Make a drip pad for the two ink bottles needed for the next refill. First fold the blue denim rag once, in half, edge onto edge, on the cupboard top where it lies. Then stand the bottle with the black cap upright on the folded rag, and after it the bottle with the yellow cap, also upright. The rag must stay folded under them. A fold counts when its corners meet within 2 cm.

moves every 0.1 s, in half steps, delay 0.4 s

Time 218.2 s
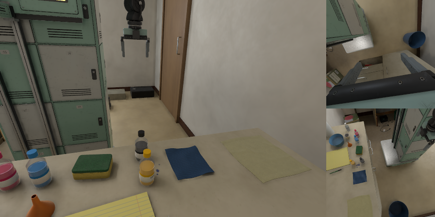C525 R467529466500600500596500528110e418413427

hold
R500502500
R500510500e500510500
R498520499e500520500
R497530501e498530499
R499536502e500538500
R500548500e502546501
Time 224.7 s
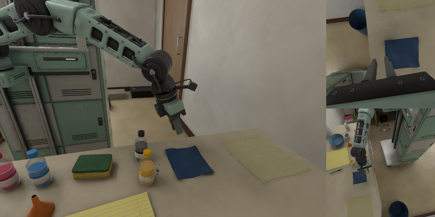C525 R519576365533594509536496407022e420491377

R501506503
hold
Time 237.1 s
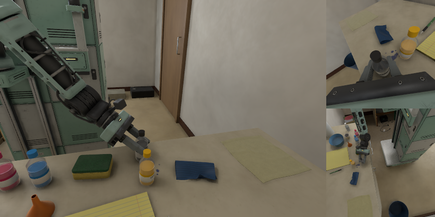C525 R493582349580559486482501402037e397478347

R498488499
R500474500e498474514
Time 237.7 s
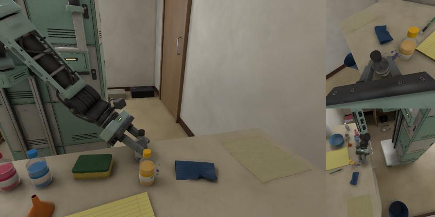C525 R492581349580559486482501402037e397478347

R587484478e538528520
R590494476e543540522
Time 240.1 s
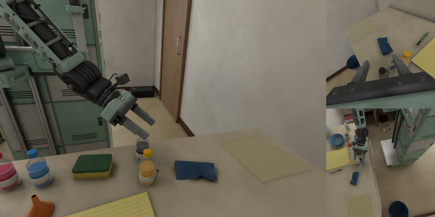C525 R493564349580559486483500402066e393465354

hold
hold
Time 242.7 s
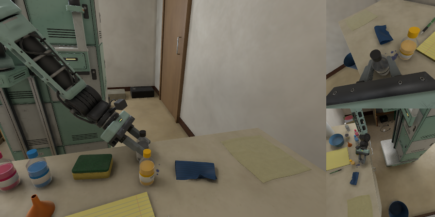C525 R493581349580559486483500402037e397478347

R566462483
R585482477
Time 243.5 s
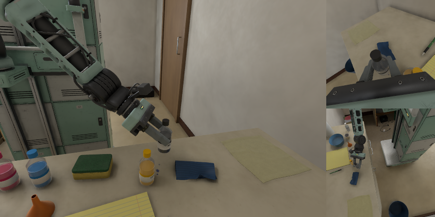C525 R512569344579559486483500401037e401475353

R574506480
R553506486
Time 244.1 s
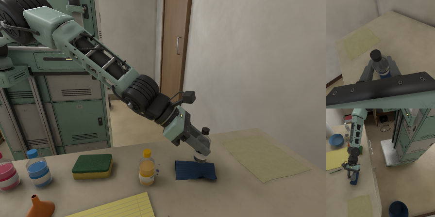C525 R538571337579559487483500401037e418499366

hold
hold
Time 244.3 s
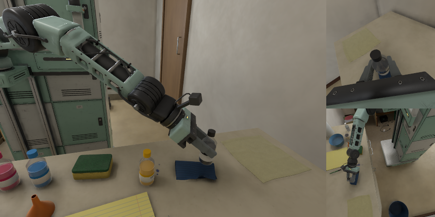C525 R540571337579559486483500401037e418501367

hold
hold
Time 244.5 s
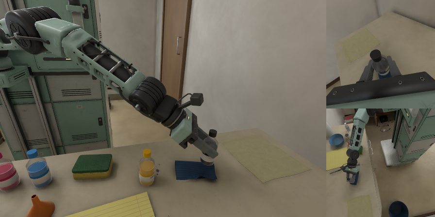C525 R540571337580559486483500402037e419502368

R497498501
hold
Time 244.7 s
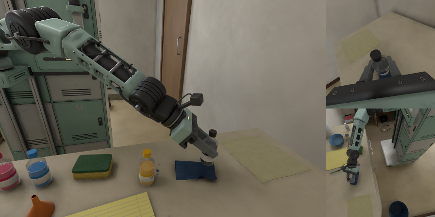C525 R540571337580559486483500402037e419502368

hold
R497496501
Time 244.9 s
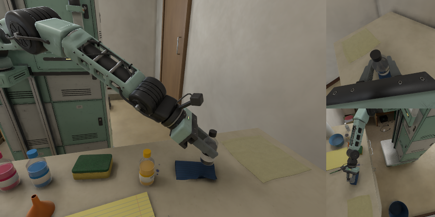C525 R540571337580559486483500402037e419502368

hold
hold
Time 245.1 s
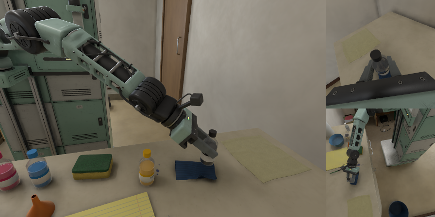C525 R540571336580559486483500402037e419502367

R497504501
R498512499
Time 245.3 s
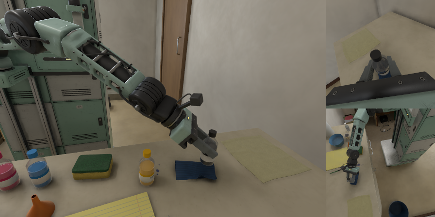C525 R540571336580559486483500402037e419502367

R498522499498500499500
R498530499
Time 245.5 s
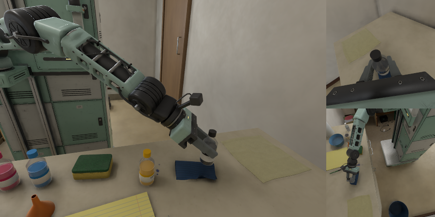C525 R540571336580559486483500402037e419501367

R497532501
R497530501
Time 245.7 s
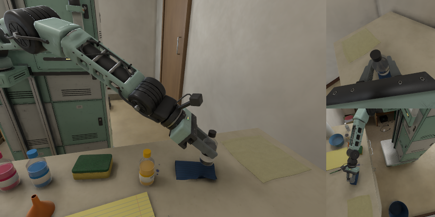C525 R540572336580559486483500402037e419502367

R499520502
R498516499
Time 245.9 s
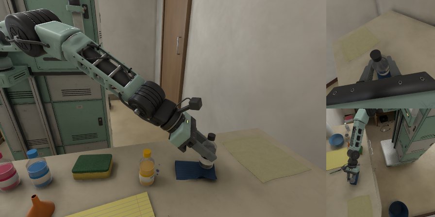C525 R540575336580559486483500401037e419503367

R499508502
R500502500500500500523
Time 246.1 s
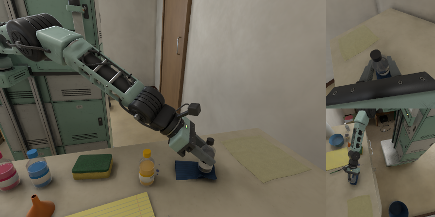C525 R540578336580559486483499401037e419506367

R499500502
R497500501
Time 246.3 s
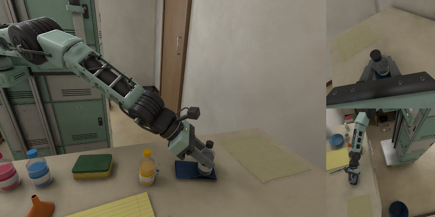C525 R540580336580559486483500402037e419508367

hold
hold
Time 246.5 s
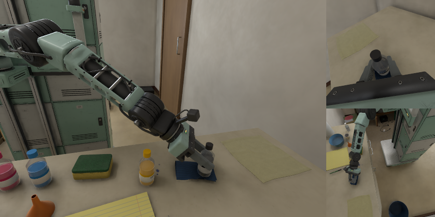C525 R540581336580559486483500402037e419510366

hold
hold
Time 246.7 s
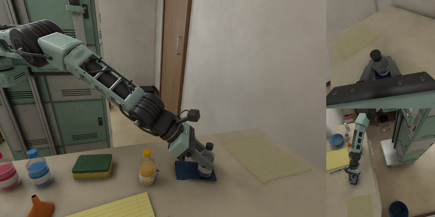C525 R540581336580559486483500402037e419510367

hold
hold
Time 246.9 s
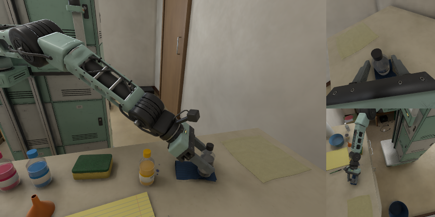C525 R540582336580559486483500402060e419510366

R493486502
R486472504
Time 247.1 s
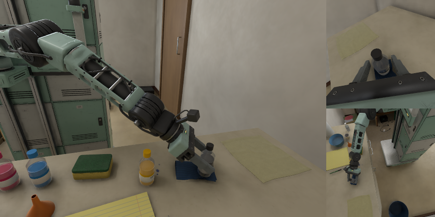C525 R540582336580559486483500402060e419510366

R473444506
R460428508500500500506
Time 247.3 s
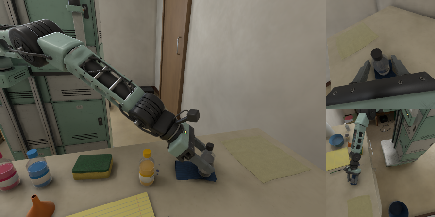C525 R540582336580559486483500402060e419510366

R442422504
R423436498
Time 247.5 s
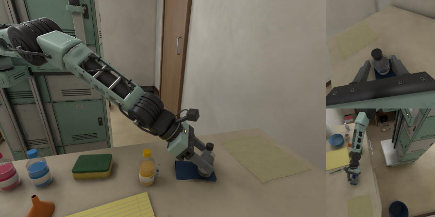C525 R539580336580559486483500402060e419509366

R404458490500500500500e431412448
R394480483
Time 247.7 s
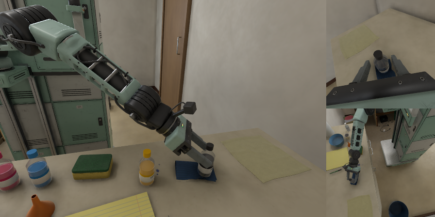C525 R536574337580559486483500402060e417502365

R387496480
R387500478
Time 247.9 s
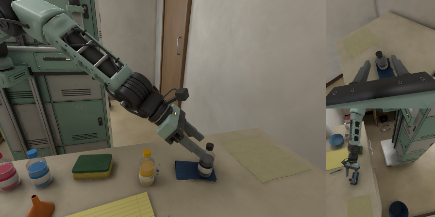C525 R530567337580559485482499402066e413491362

R391502480502500501500
R403504481
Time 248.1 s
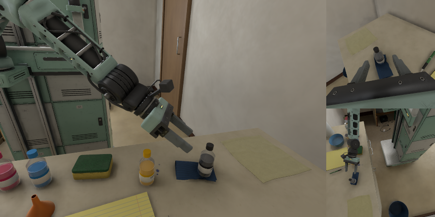C525 R520563335580558485482499402066e406481357

R428502487
R454502492e466490483
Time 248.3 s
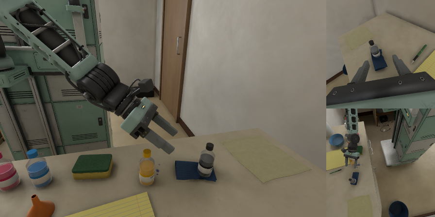C525 R506563332580558485482499402066e394474347

R478500497
hold
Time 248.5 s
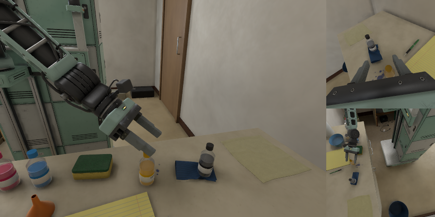C525 R496564330580559485482500402066e386472342

hold
hold
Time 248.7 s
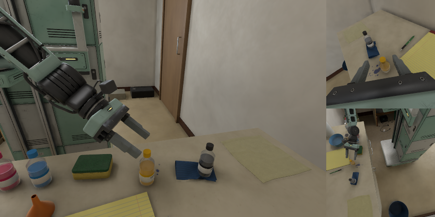C525 R492564329580558485482500402066e383471340

hold
hold
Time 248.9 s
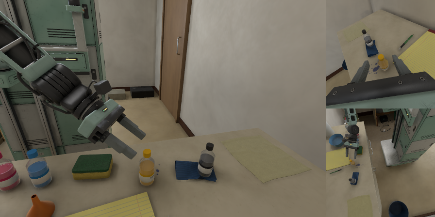C525 R490564329580559486482500402066e382470339

hold
R501500503
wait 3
R504506501
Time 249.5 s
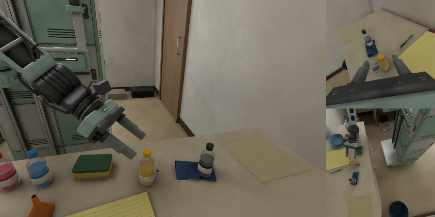C525 R490564329580559486482500402066e382470339

R510518501
R519538500
R526552498
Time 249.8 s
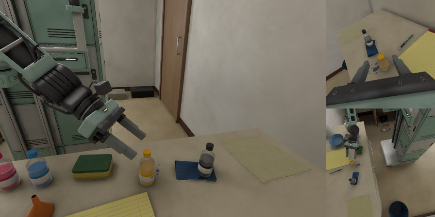C525 R490564329580559486482500402066e382471339

R530560497
R530558497
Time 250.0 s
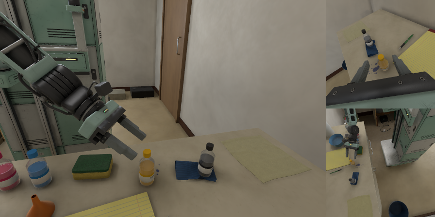C525 R491566329580559486482500402066e383472339

R522546497
R515528500
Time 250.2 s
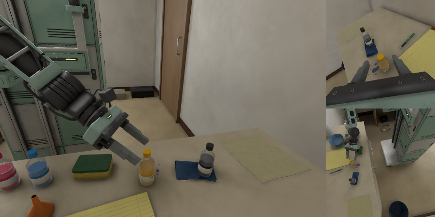C525 R493570329580559486482500402066e384474339

R506512500
hold
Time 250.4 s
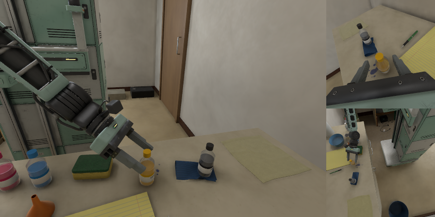C525 R497578328580559486482500402066e389484337

R499498502
R499498502498500499463
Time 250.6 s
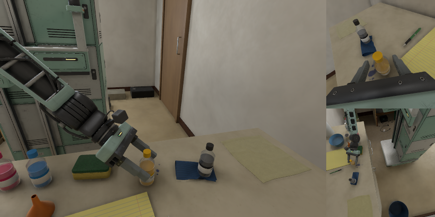C525 R498581328580559486482500402066e390487337

hold
hold
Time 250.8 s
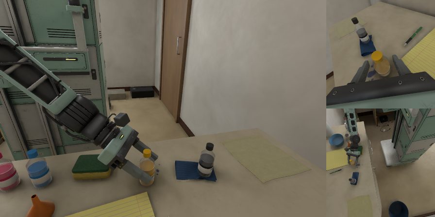C525 R499582328580559486482500402066e391488337

hold
hold
hold
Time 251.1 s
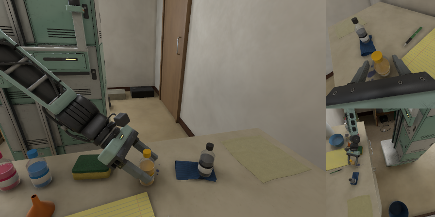C525 R499582328580559485482500402066e391488337

hold
hold
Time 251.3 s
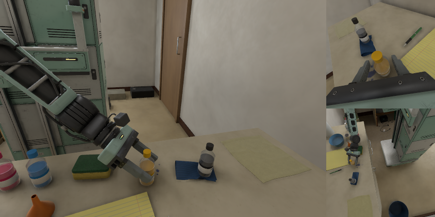C525 R499582328580558485482500402037e391488337

hold
hold
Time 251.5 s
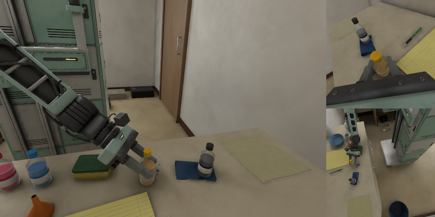C525 R499582328580558485482500402037e391488337

hold
hold
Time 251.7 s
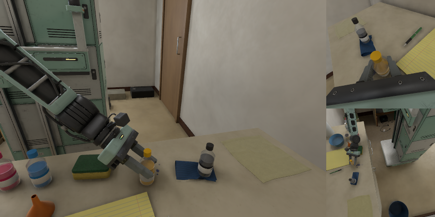C525 R499582328580558485482500402037e391488337

R497486501
R499474502
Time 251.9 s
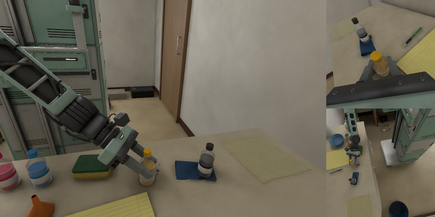C525 R499582328580558485482500402037e391488337

R502450501
R511436506
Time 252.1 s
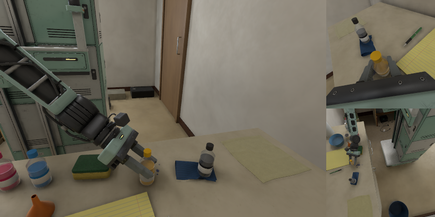C525 R499582328580558485482500402037e391488337

R537440514
R566462523
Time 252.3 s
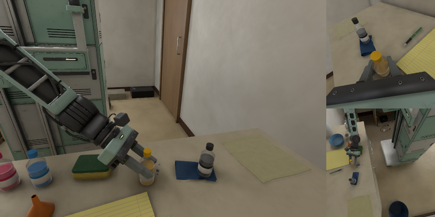C525 R499581328580558485482500402037e390487337

R583482529501500503500
R588494528
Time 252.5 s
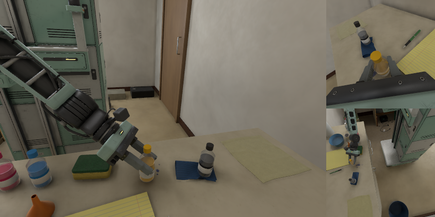C525 R499575328580558485482500402037e390481339

R581502528500500500500
R572508525
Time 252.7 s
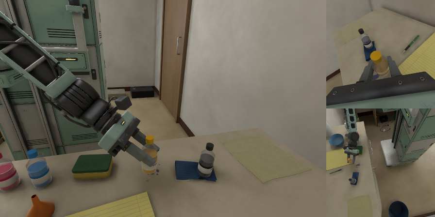C525 R502570329580558485482500402037e391480341

R553508519
R534506513
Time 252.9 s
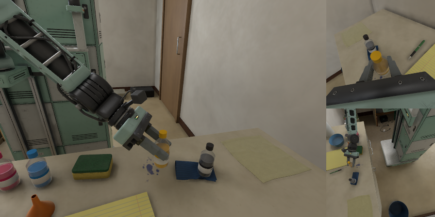C525 R510569331579559486482500402037e397480347

R515502505
hold
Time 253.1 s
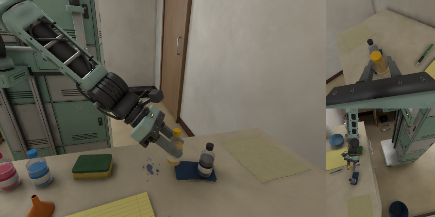C525 R519569334579559486482500402037e404484352

hold
hold
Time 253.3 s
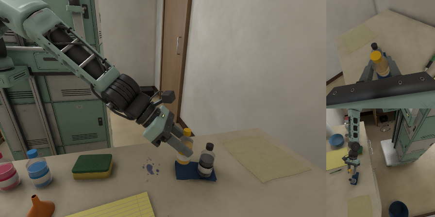C525 R526570336579559486482500402037e410488358

R497502501
R499510502
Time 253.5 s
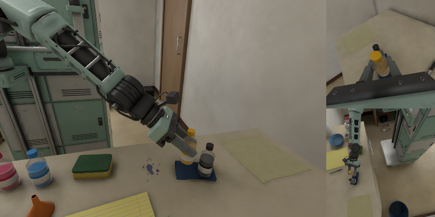C525 R527571336579559486482500402037e410489358

R499522502500498500500
R499530502
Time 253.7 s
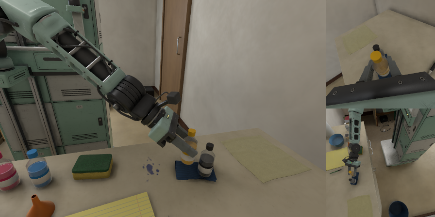C525 R527571337579559486482500402037e410489358

R497532501
R499530504
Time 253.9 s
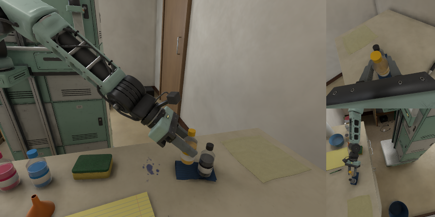C525 R527571337579559486482500402037e410490358

R497522501
R498514499
